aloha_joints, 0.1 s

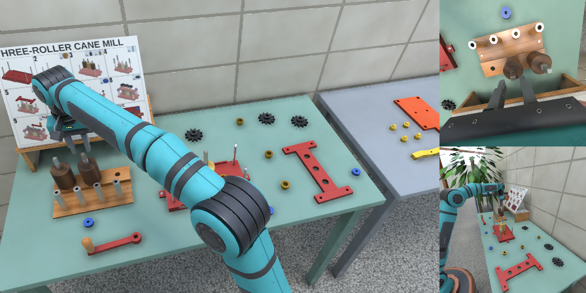R joints -11 24 67 0 88 36, 881 165 170, 0 0 -100, 42 91 0, 30. Camera 127 289 869, 51 -47 -72, -65 -76 4
[-0.199, 0.419, 1.173, -0.002, 1.543, 0.632, 0.27]

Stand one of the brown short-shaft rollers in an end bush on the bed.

[-0.200, 0.418, 1.184, -0.002, 1.533, 0.632, 0.27]
